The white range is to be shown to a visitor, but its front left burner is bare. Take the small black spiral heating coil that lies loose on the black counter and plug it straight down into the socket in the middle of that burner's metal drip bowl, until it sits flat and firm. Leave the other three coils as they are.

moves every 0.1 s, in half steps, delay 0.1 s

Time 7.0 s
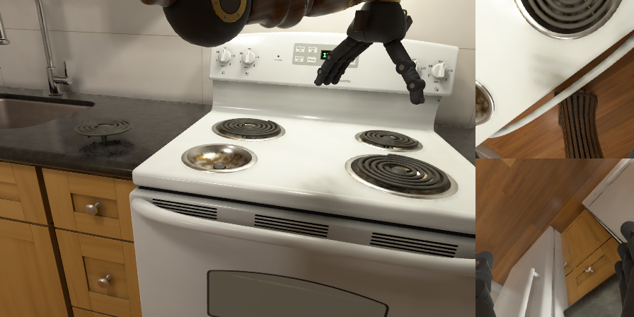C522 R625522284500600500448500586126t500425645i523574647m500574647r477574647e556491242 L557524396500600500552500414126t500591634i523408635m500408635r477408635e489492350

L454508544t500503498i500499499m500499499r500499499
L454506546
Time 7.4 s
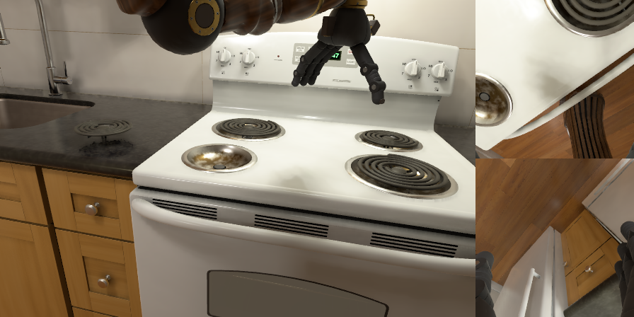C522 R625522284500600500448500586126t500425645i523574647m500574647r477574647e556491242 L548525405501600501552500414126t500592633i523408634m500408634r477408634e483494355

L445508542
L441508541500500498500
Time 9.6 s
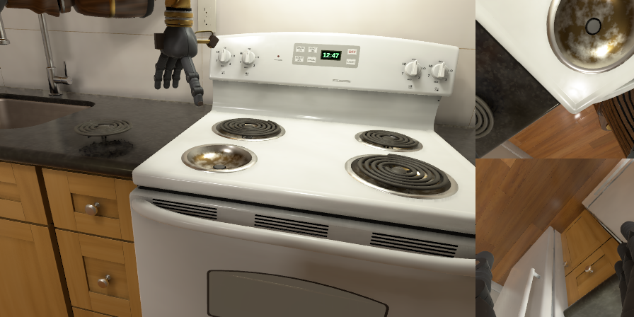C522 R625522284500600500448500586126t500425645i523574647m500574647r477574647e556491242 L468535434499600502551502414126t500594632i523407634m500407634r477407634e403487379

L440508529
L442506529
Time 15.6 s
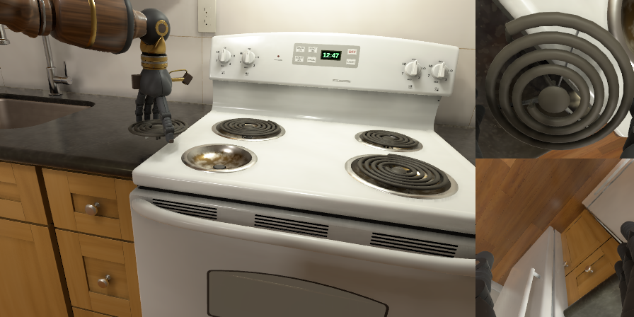C522 R625522284500600500448500586126t500425645i523574647m500574647r477574647e556491242 L455558442498600503551504414126t500586639i523417641m500415640r477418641e401490375

L580498466
L580498466
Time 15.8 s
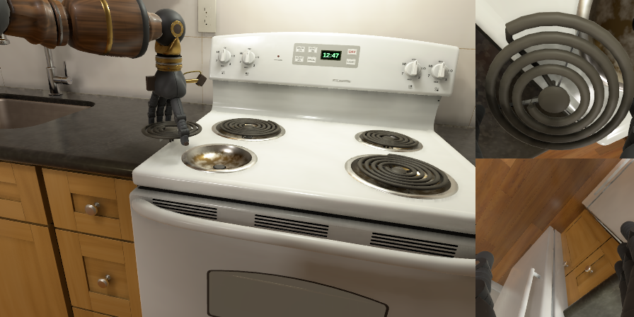C522 R625522284500600500448500586126t500425645i523574647m500574647r477574647e556491242 L466558438498600503551504414126t500586639i523417641m500415640r477418641e410498373

L580498468501500502500
L575498471
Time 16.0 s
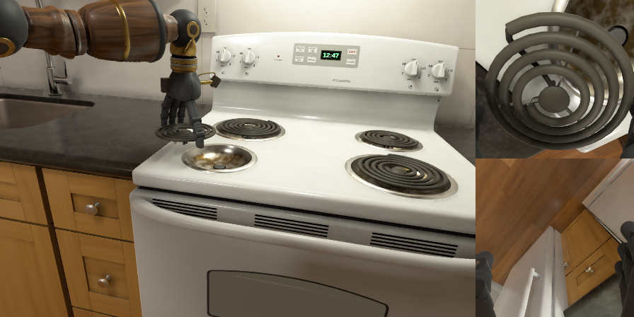C522 R625522284500600500448500586126t500425645i523574647m500574647r477574647e556491242 L475558434498600503552504414126t500586639i523417641m500415640r477418641e418502371

L571502472500500500500
L557512477
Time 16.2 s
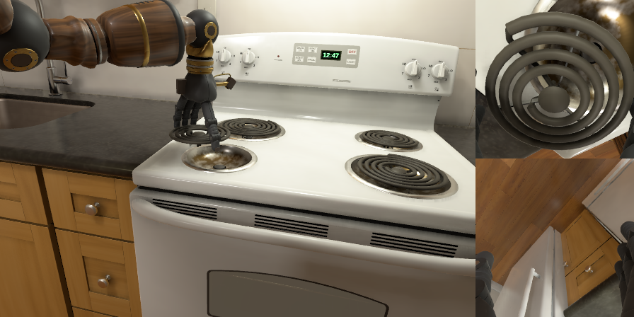C522 R625522284500600500448500586126t500425645i523574647m500574647r477574647e556491242 L482558432497600504551505414126t500586639i523418641m500415640r477418641e422504370

L542520481
L523520489
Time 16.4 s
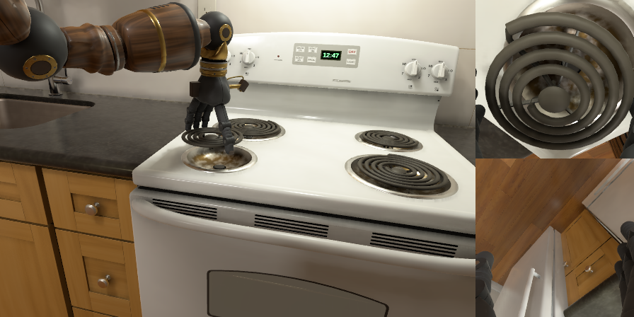C522 R625522284500600500448500586126t500425645i523574647m500574647r477574647e556491242 L489560429497600503552505414126t500586639i523418641m500415640r477418641e430508367

L510514494
L503508497
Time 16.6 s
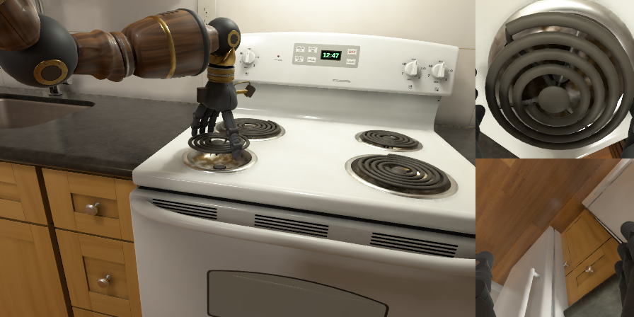C522 R625522284500600500448500586126t500425645i523574647m500574647r477574647e556491242 L491562428497600503552505414126t500586639i523418641m500415640r477418641e432508366

hold
hold
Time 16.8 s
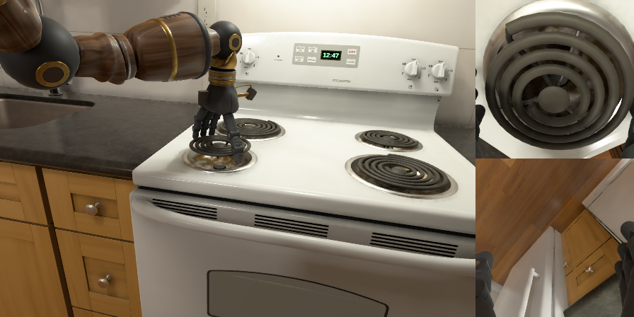C522 R625522284500600500448500586126t500425645i523574647m500574647r477574647e556491242 L492563428497600503552505414126t500586639i523418641m500415640r477418641e432509366

hold
Lt500486506m500513506r500506503
hold
L498496500
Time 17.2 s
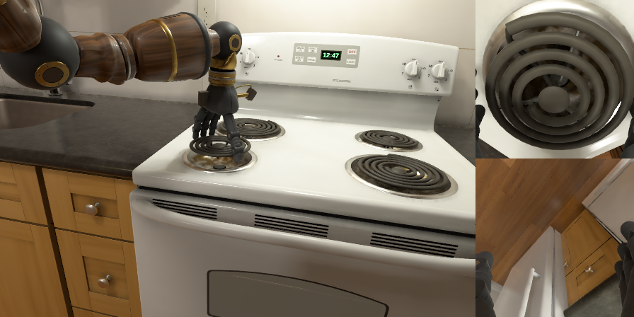C522 R625522284500600500448500586126t500425645i523574647m500574647r477574647e556491242 L492563428497600504551505414126t500586639i523418641m500415640r477418641e432509366

hold
hold
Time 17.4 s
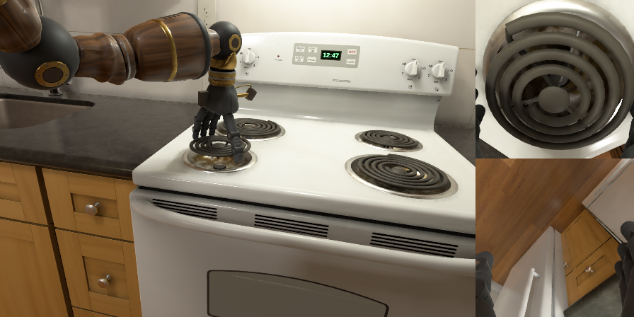C522 R625522284500600500448500586126t500425645i523574647m500574647r477574647e556491242 L492563428497600504551505414126t500585638i523418641m500415640r477418642e432509366

hold
L500502498498500500500
L503506497
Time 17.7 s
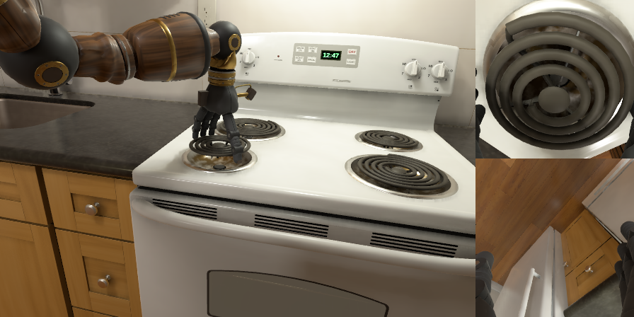C522 R625522284500600500448500586126t500425645i523574647m500574647r477574647e556491242 L492563428497600504551505414126t500585638i523418641m500415640r477418642e432509366

L503508497498500501500
L501510496496500501500
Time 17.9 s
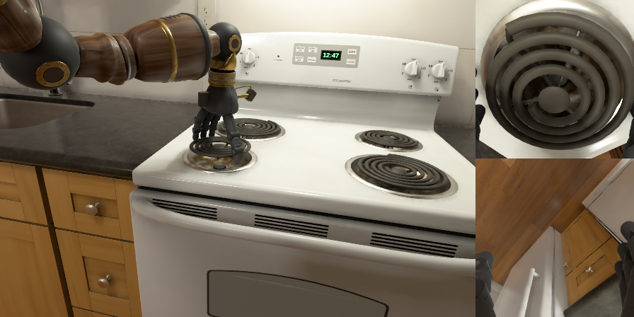C522 R625522284500600500448500586126t500425645i523574647m500574647r477574647e556491242 L492564427497600503551504414126t500585638i523418641m500415640r477418642e432509366

L501508496
L500506498
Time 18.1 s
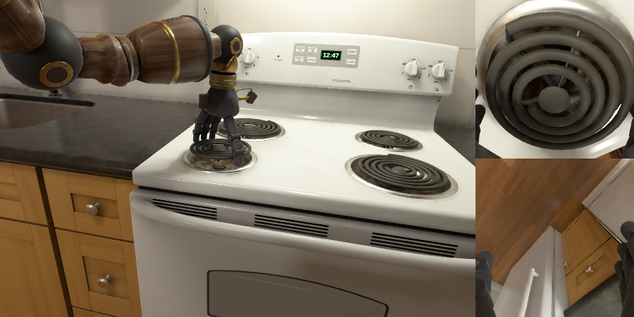C522 R625522284500600500448500586126t500425645i523574647m500574647r477574647e556491242 L492566427497600501551502414126t500585638i523418641m500415640r477418642e434509366

hold
L498500500
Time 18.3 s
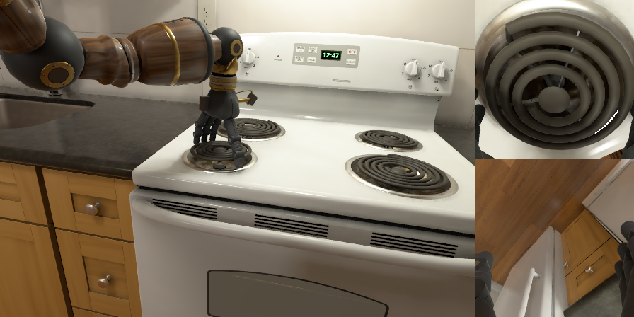C522 R625522284500600500448500586126t500425645i523574647m500574647r477574647e556491242 L492566427497600501551502414126t500585638i523418641m500415640r477418642e434509365

hold
hold
hold
